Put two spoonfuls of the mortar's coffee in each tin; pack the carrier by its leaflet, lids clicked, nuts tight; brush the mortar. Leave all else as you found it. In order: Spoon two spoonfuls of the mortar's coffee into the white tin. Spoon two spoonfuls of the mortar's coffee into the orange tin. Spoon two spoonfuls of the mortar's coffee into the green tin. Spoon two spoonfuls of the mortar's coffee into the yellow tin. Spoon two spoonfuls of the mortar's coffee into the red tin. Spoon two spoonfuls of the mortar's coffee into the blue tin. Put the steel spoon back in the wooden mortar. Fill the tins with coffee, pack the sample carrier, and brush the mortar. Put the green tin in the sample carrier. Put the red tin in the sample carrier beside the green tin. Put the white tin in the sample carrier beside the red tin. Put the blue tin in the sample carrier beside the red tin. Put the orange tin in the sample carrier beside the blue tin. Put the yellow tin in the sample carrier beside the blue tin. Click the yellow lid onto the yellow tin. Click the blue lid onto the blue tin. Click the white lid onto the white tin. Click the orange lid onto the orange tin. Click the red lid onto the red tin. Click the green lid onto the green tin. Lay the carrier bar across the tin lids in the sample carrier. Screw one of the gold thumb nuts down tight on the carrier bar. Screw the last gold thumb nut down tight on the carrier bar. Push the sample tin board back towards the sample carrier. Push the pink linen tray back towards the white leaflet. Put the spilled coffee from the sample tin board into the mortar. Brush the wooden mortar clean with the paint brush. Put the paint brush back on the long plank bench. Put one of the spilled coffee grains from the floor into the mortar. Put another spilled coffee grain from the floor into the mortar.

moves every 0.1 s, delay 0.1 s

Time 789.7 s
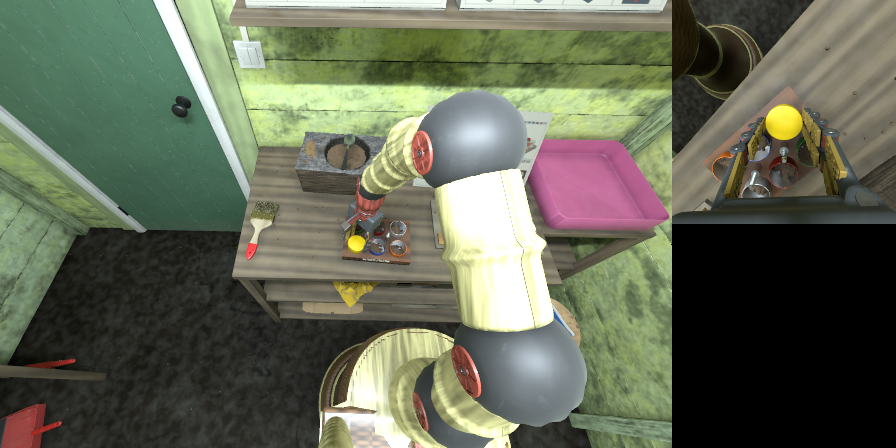C560 R523715355493600493428499570059e540558303 E502560

R500501498505500494500
R501501499503500497500
R501499499
hold
R501498499
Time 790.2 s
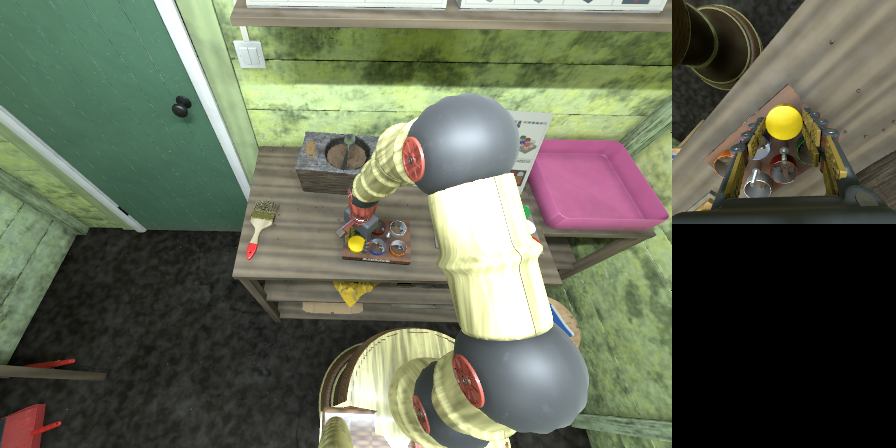C560 R523716354500600500428500570059e537558301 E502560

R501499499
R501503499
R501506500
R502508500
R502511500
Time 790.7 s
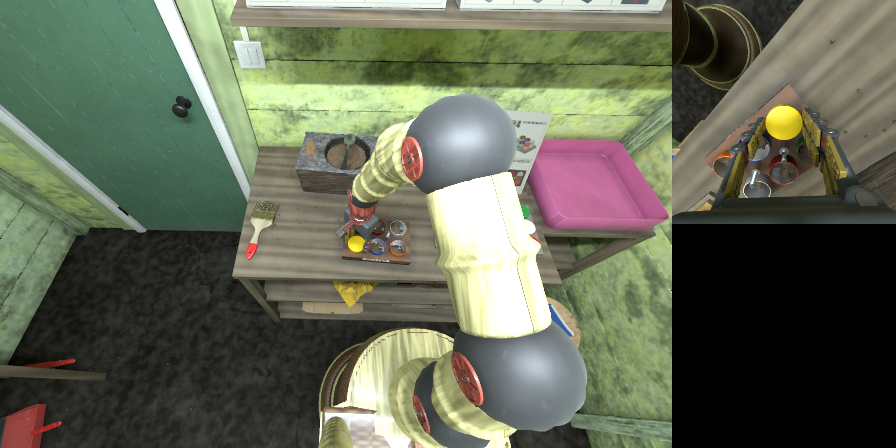C560 R523717355500600500428500570059e537558302 E502560

hold
hold
R502506499
R502501499
R502500499
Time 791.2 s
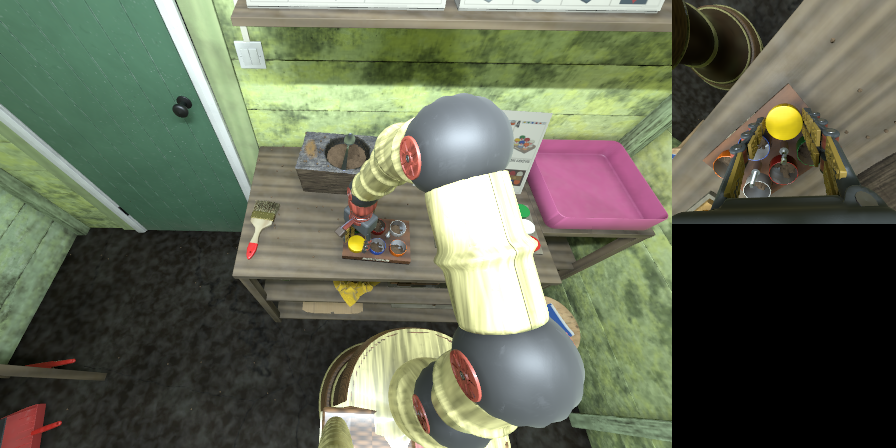C560 R523717356500600499428500570059e537558303 E502560

hold
R501500498
hold
R501500498500500500510
R501500498500500500509
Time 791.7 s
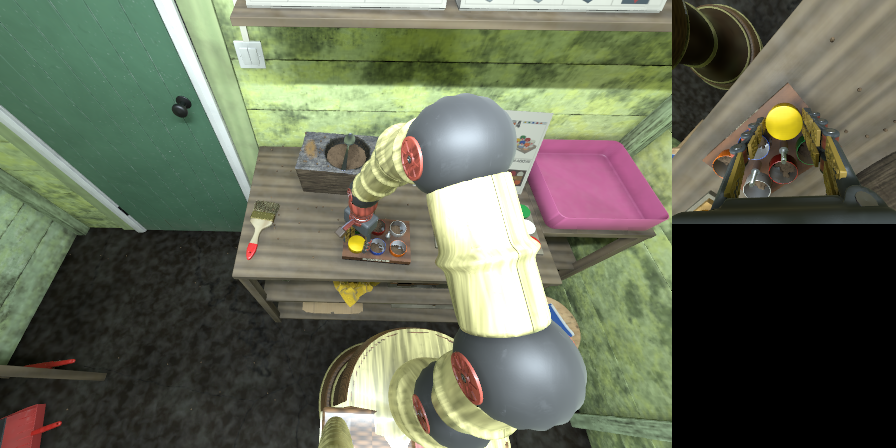C560 R523717355500600500428500570059e537558302 E502560

hold
hold
hold
hold
R501497499
